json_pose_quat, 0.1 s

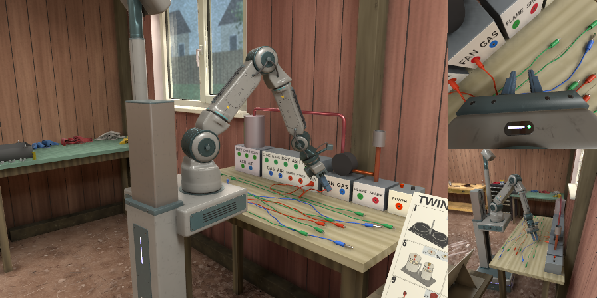R 514 -261 87, 36 -35 -86, -69 -73 0, 26. Base. Camera -765 -890 522, 71 67 -19, 68 -73 -2
{"arm": {"position": [0.514, -0.261, 0.087], "rotation": [0.099, 0.897, -0.357, 0.241], "gripper": 0.026}, "base": [0.000, 0.000, 0.000]}

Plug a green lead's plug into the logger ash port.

{"arm": {"position": [0.504, -0.281, 0.087], "rotation": [0.121, 0.865, -0.429, 0.231]}}
